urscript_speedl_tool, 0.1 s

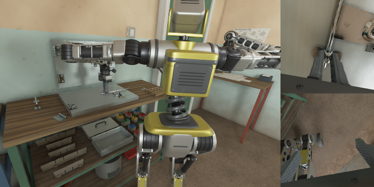R 546 160 904, 0 100 0, 100 0 2, 110. L -230 364 957, 0 100 0, 63 0 -77, 15. Base. Camera 415, 2 36 93, 100 -6 0

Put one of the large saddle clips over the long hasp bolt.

speedl(in_tool([0.000, 0.000, 0.000, 0.00, 0.00, 0.00]), a=5) # right
rq_move(0) # right
speedl(in_tool([0.000, 0.004, 0.023, 0.00, 0.00, 0.00]), a=5) # left
rq_move(255) # left
set_base([0.000, 0.000, 0.00])
